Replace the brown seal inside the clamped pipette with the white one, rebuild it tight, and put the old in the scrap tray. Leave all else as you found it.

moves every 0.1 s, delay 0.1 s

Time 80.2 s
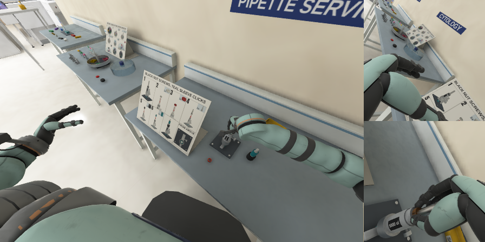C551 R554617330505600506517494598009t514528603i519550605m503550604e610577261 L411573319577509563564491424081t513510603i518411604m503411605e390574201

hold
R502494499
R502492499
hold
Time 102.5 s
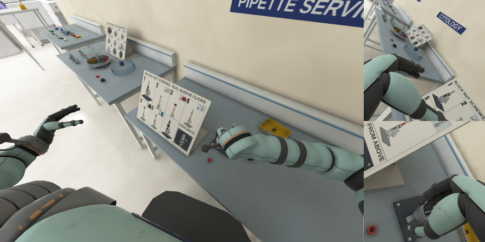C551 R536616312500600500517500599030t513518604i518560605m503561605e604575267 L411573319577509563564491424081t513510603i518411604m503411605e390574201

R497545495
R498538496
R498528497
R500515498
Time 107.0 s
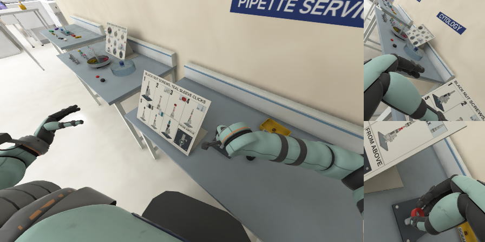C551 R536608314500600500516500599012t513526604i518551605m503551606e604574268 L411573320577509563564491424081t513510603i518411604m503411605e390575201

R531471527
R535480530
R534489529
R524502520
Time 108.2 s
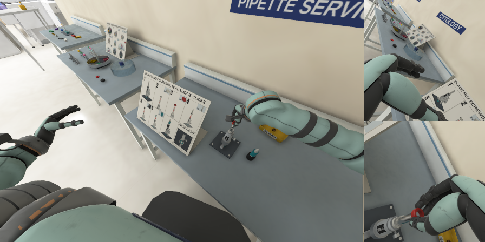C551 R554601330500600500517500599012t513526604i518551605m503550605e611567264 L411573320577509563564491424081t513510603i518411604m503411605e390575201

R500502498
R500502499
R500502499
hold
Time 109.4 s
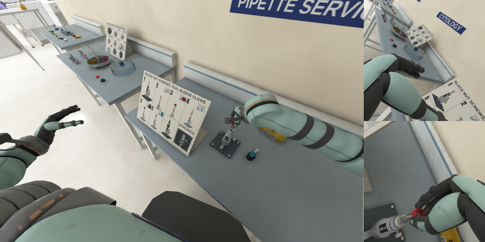C551 R554604330500600500517500599011t513527604i518550605m502550605e611569264 L411573320577509563564491424081t513510603i518411604m503411605e390575201

R501502498
R501504498i499490497
R500505499t501517494m501492497
R500505499t501516495
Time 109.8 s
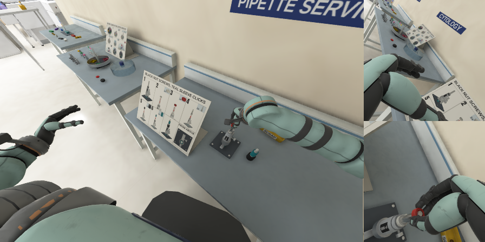C551 R554606330500600500517500599011t513527604i518551605m503551605e611570263 L411573320577509563564491424081t513510603i518411604m503411605e390575201

R501505498t501516494
R501506498
R500509499
R500512499t501517494i499488495
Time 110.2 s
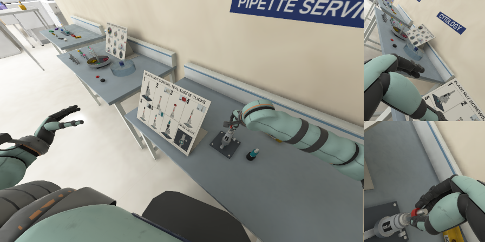C551 R554609330500600500517500599011t513527604i518551605m504551606e611572263 L411573320577509563564491424081t513510603i518411604m503411605e390575201

R501511498
R501510498m500492496
R500508499t502519494m500491496
R500506498t502521492i499487495
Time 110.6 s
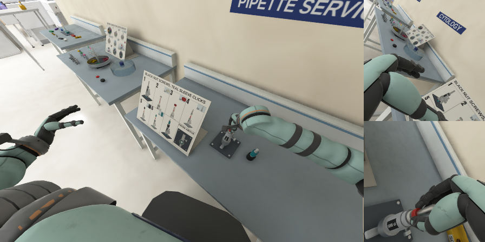C551 R554614330500600500517500599011t513527604i518551605m503551605e610575261 L411573320577509563564491424081t513510603i518411604m503411605e390575201

R501504498t502516495i499491497m501493497
R501505498t502518493i499489496m501492496
R501505499t502521492i499488495m501491496
Rt502523491i499486495m501490496
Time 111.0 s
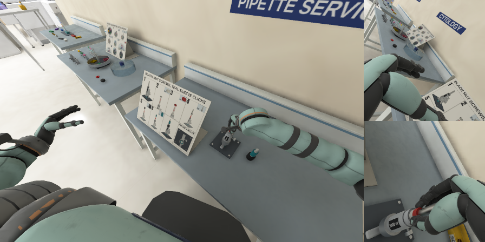C550 R554616331500600501517499599011t513527604i518550605m503550605e610576262 L411573320577509563564491424081t513510603i518411604m503411605e390575201

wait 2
R501502499t501512496i499493497m500495498
R501501499t500501500i500500499m499500500
R501500499t500499500i500501500m500501500
R501499498t500499500i500502500m500502500
Rt500498500i500502500m501502500
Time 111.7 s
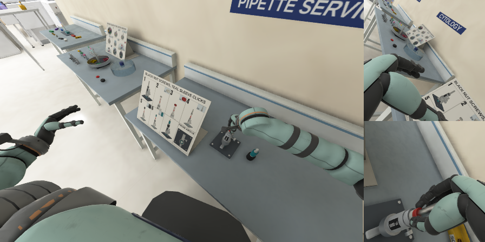C551 R554615330500600500517500599013t513525605i518552605m502551605e610576261 L411573320577509563564491424081t513510603i518411604m503411605e390575201

R500496499t500498500i500502500m500503500
R500485499t500491500i500509500m500510500
R501472499t500492500i499510500m500510500
R501467499i500507500m501507500
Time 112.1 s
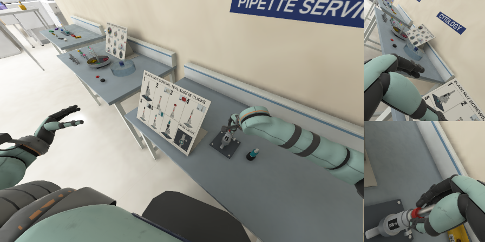C551 R554614330500600500517500599017t513524605i518554605m503554605e610575262 L411573320577509563564491424081t513510603i518411604m503411605e390575201

R502466499t500499500i500501500m501501500
R510469496500498503500t500496500i500504500m500504500
R521475491500496506500t500490500i500509500m500509500
R535488486501494509500t500489500i500511500m500511500
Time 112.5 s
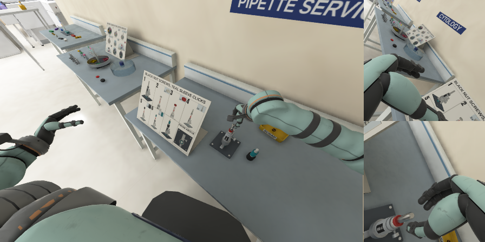C551 R556599330499600500515500599032t512517605i518562605m504562605e613567262 L411573320577509563564491424081t513510603i518411604m503411605e390575201

R546500482501492511500
R550507480500490512500
R549510481500490513500e522509445
R545518483501491514500
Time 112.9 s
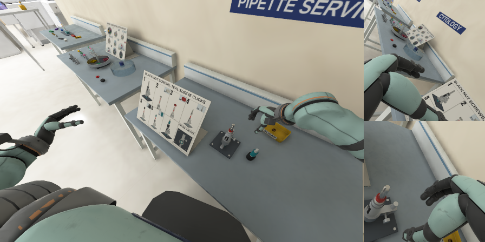C551 R573598323483599500503501600053t512507605i518572605m503572605e626568242 L411573320577509563564491424081t513510603i518411604m503411605e390575201

R539528486500491513500
R529538490499491512500
R520546493499492512500
R514550495499494510500
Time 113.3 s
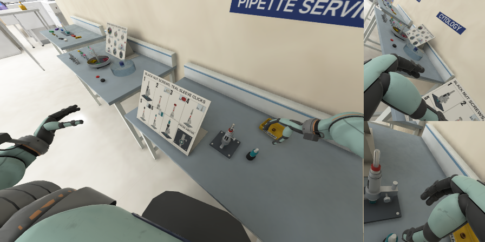C551 R589610317463593496490500599054t512506605i518573605m503573605e629574225 L411573320577509563564492424081t513510603i518411604m503411605e389574201

R510550496499495508500
R505543498
R501534499500499501500
R500519499
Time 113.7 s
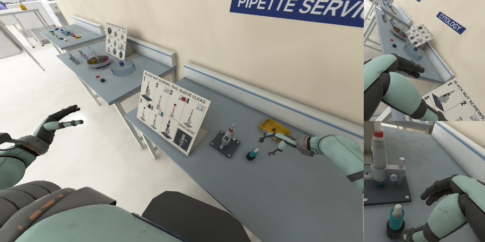C551 R594631315452587492483500598054t512506605i518573605m503573605e623587224 L411573320577509563564492424081t513510603i518411604m503411605e389574201

hold
hold
hold
hold
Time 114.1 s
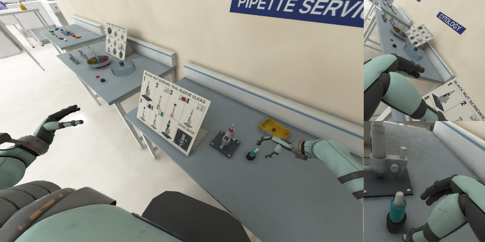C551 R594636315452587492482500598054t512506605i518573605m503573605e622589224 L411573320577509563564492424081t513510603i518411604m503411605e390574201

hold
R499498500
R499498501
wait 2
R500498499
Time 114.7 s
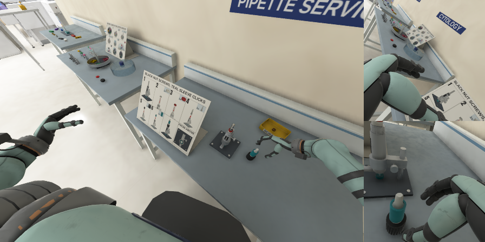C551 R594636315452587492482500598054t512506605i518573605m503573605e622589224 L411573320577509563564492424081t513510603i518411604m503411605e390574201

R499499499
R493506498
R486513496
R483516496
R484517496
